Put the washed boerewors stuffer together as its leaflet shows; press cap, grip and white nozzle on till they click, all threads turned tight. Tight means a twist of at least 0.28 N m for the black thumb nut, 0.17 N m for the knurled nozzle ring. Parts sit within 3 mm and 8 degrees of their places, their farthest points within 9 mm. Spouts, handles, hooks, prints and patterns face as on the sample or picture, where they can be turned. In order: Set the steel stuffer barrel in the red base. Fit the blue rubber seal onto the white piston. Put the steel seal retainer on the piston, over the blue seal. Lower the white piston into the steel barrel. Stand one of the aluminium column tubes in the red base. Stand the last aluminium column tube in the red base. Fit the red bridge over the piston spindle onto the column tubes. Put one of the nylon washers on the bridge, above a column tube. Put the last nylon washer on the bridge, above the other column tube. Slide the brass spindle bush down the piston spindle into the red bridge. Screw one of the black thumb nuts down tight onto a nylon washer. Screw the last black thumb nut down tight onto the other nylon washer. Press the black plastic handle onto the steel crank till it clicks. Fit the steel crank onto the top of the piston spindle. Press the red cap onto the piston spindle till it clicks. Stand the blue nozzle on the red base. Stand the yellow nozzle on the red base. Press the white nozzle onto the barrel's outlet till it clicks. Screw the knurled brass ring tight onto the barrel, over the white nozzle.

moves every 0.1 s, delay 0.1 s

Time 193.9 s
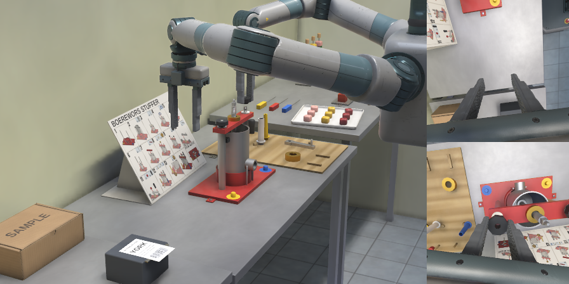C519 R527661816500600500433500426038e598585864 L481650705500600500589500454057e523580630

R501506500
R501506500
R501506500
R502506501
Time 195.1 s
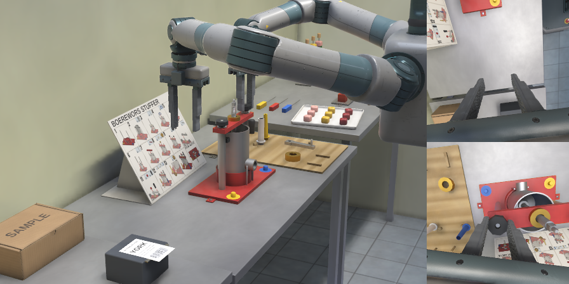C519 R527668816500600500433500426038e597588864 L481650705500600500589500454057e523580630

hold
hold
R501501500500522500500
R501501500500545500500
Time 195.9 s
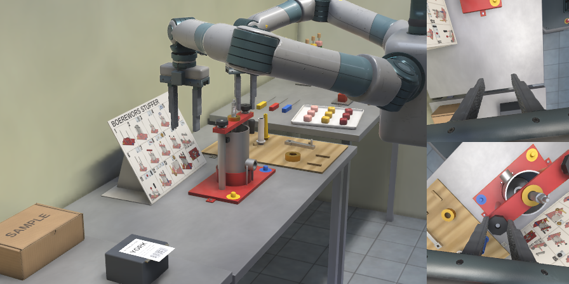C519 R527668816500600500401500485038e597586863 L481650705500600500589500454057e523580630

R502501500500572500500
R502501500500573500500e498489494
R502501500500573500500
R502501500501573500500
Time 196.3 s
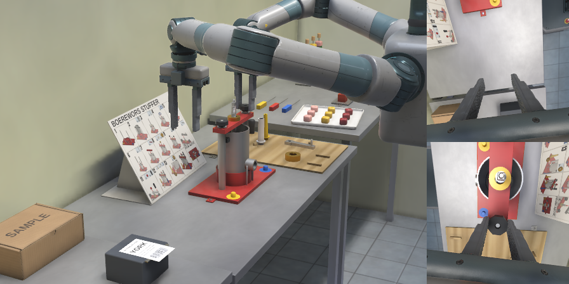C519 R527668816500600500422500562038e597583862 L481650705500600500589500454057e523580630

R502501500501572500500
R502501500500572500500e498486492
R502501500500572500500
R502501500501573500500
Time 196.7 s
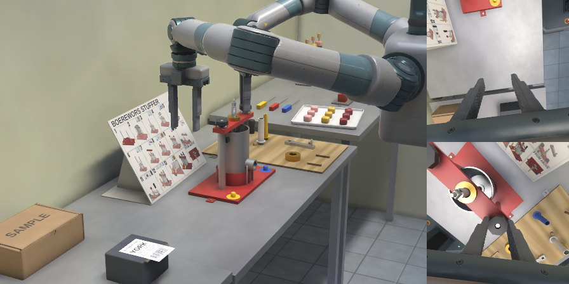C519 R527668816500600500493500600038e597578860 L481650705500600500589500454057e523580630

R502501499501573500500
R502501499501572500500
R502501499501572500500e497484488
R502501499501572500500
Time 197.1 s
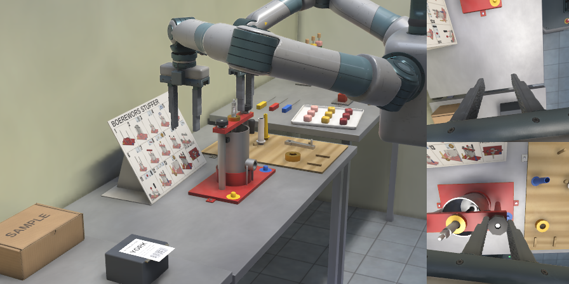C519 R527668816500600500568500573038e597573858 L481650705500600500589500454057e523580630

R502501499501572500500
R502501499501572500500e496481483
R502501499500572500500
R502501499500573500500
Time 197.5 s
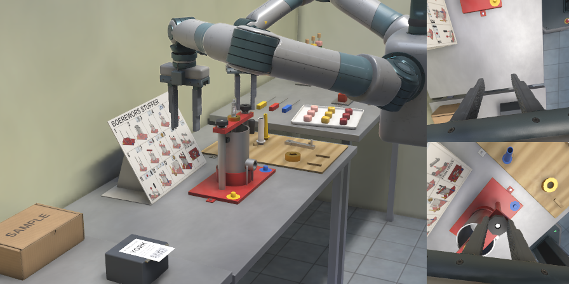C519 R527668816500600500600500500038e597567854 L481650705500600500589500454057e523580630

R502501499500573500500
R502501498500569500500e493476472
R501501499500549500500
R501501499500527500500
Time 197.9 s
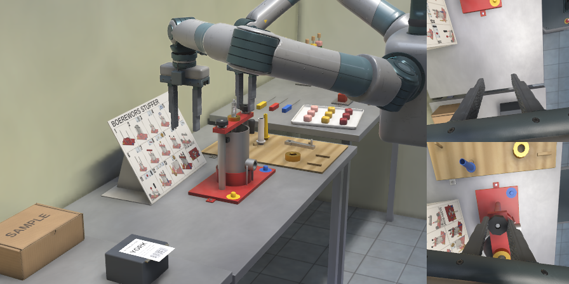C519 R527668816500600500569500428038e596559847 L481650705500600500589500454057e523580630

hold
hold
hold
hold
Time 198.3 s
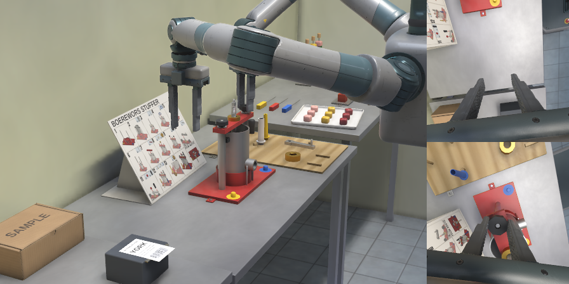C519 R527668816500600500558500418038e596556844 L481650705500600500589500454057e523580630

R501499500
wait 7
R501499500500500500514
hold
hold
hold
hold
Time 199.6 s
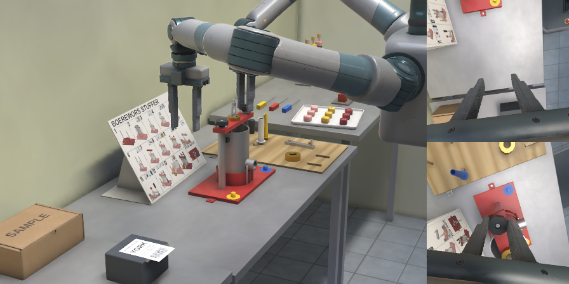C519 R527668816500600500558500418038e596556844 L481650705500600500589500454057e523580630

hold
R502500501500495500500
R502501500500475500500
R502501500500453500500
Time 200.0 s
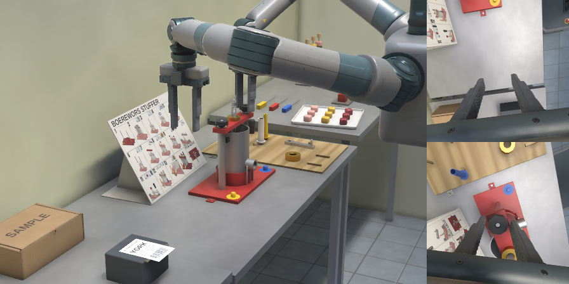C519 R527668816500600500559500419052e596556844 L481650705500600500589500454057e523580630

R502501499500437500500e500530525
R501500500500430500500e500535527
R501500501500428500500
R501499501500428500500
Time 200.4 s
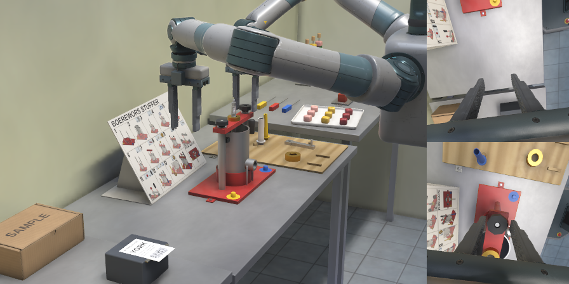C519 R527668815500600500595500467052e596563851 L481650705500600500589500454057e523580630

R502499501500428500500
R502499500500428500500
R502500500500427500500
R501500501500427500500e498519508
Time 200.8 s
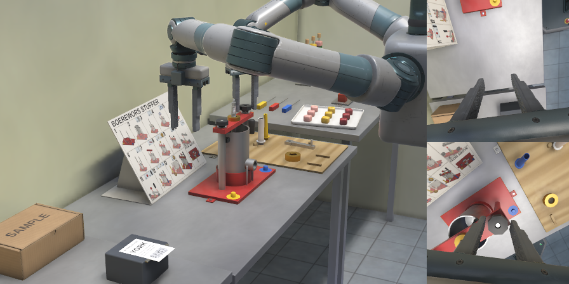C519 R527668816501600500588499547052e597571856 L481650705500600500589500454057e523580630

R501500501500427500500
R501499501500427500500
R502499500500427500500
R502499500500428500500e499515506
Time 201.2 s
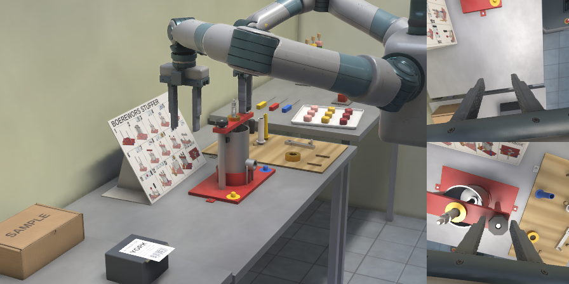C519 R527668816500600501524499597052e597577859 L481650705500600500589500454057e523580630

R502499501500428500500
R501499501500428500500
R501499500500427499500
R501500500500427499500e497515503
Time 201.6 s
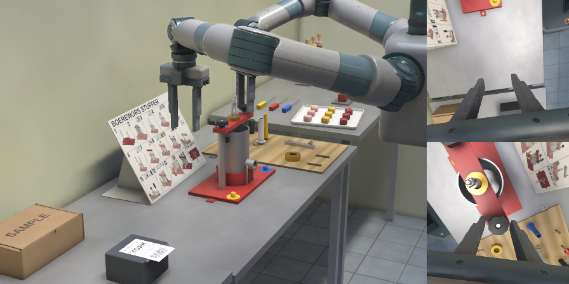C519 R527668816500600501444499583052e597582862 L481650705500600500589500454057e523580630

R501499501500427499500
R501499500500427500500e499511503
R502499501500428500500
R502499500500428500500
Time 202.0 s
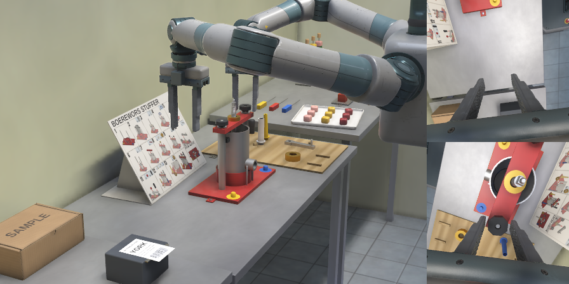C519 R527668816500600501401500514052e597586863 L481650705500600500589500454057e523580630

R502500500500428499500e498512502
R501499500500427499500
R501500501500427500500
R501499500500431500500e499508501
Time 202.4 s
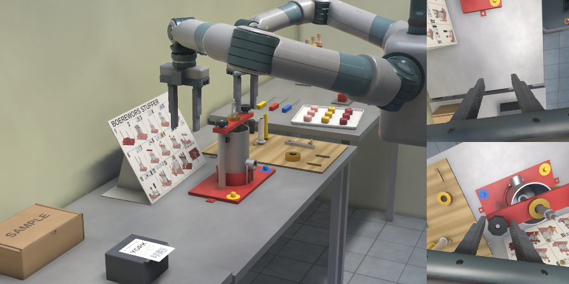C519 R528668816500600501422500437052e597589864 L481650705500600500589500454057e523580630

R502498501500447500500
R501497500500466500500
R501497500500483500500
hold
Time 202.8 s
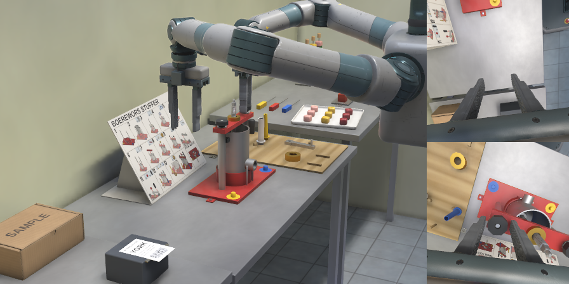C519 R527668816500600500477500403052e597591865 L481650705500600500589500454057e523580630

hold
R501499501500499500460
R502499501500500500460
R502499500500500500460
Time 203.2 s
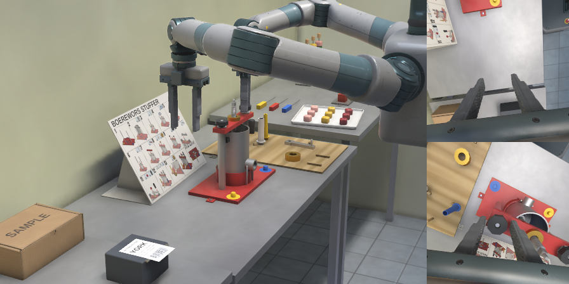C519 R527668816500600500483500401046e597591865 L481650705500600500589500454057e523580630

R502499500500500500490
R502499500500500500490
R502499500500500500490
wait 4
R502499500499522500500
R502499500499544500500
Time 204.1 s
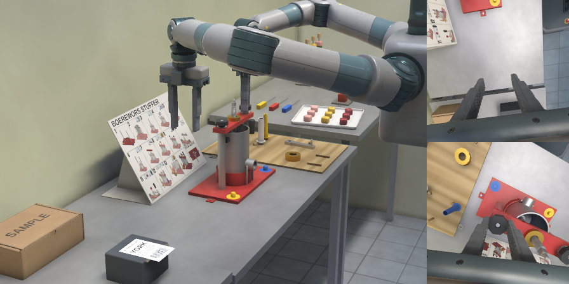C519 R527668816500600500482500402038e597591865 L481650705500600500589500454057e523580630

R502499500500560500500
R502499500500566500500e498492496
R502499500500567500500
R501499500500568501500
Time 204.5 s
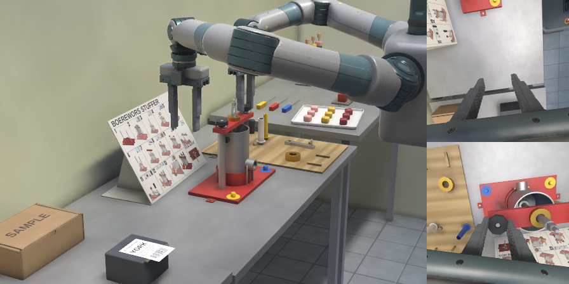C519 R527668816500600501426500433038e597590864 L481650705500600500589500454057e523580630

R501499500500568501500
R501499500500568501500e499491496
R501499500500568501500
R501499500500568501500
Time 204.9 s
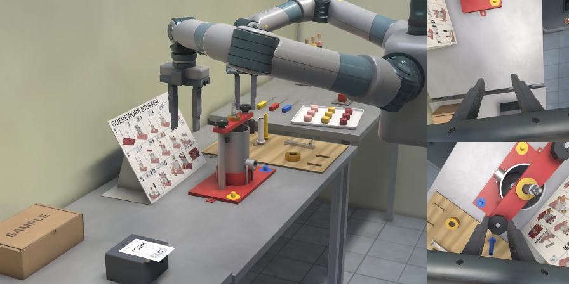C519 R527668816500600500400500504038e597587864 L481650705500600500589500454057e523580630

R501499500500568501500e499489495
R501499500500568501500
R501499500500568501500
R501499500500568501500
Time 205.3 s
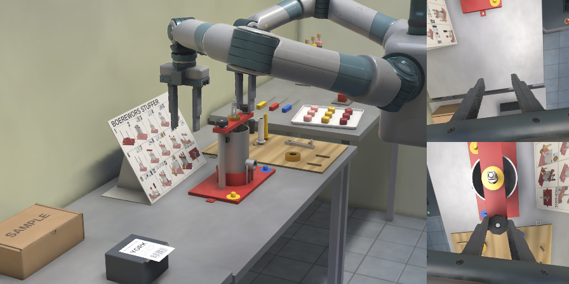C519 R527668816500600500432500573038e597583862 L481650705500600500589500454057e523580630

R501499500500568501500e498487493
R501499500501568500500
R501499500501569500500
R501499500501569500500
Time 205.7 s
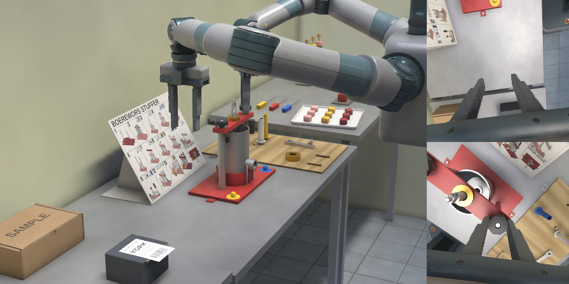C519 R527668816501600500503500600038e597579861 L481650705500600500589500454057e523580630

R501500500501568500500e498486491
R501499500501568500500
R501500500501568500500
R501500500501568500500
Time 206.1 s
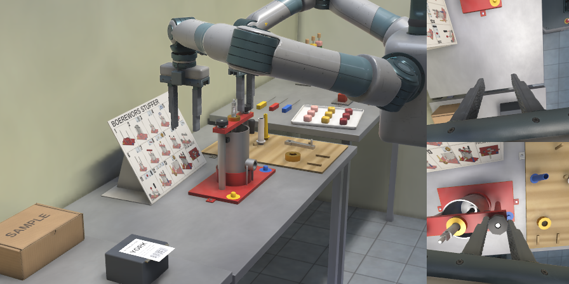C519 R527668816500600499572500569038e597574858 L481650705500600500589500454057e523580630

R501500500500568500500e497483487
R501500500500568500500
R501500500500568500500
R501500500500568500500
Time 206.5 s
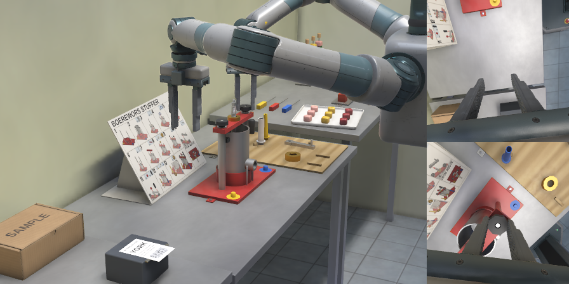C519 R527668816500600500600500498038e597568855 L481650705500600500589500454057e523580630

R501500500500569500500
R501499500500565500500e495481480
R501499500500547500500
hold
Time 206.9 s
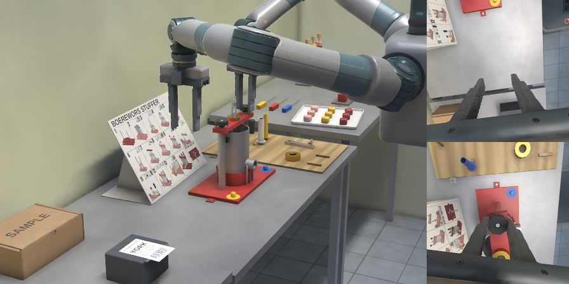C519 R527668816500600500571500430038e596562849 L481650705500600500589500454057e523580630

hold
hold
hold
hold
R502499500500500500514
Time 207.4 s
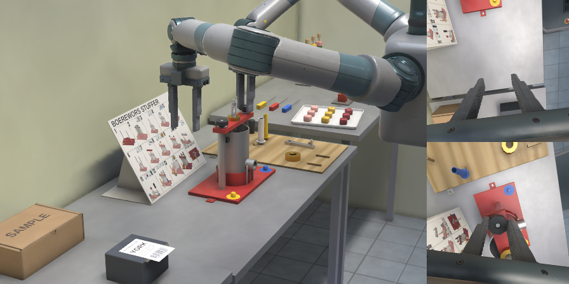C519 R527668816500600500560500420038e596559847 L481650705500600500589500454057e523580630

hold
hold
hold
R501499501500487500500
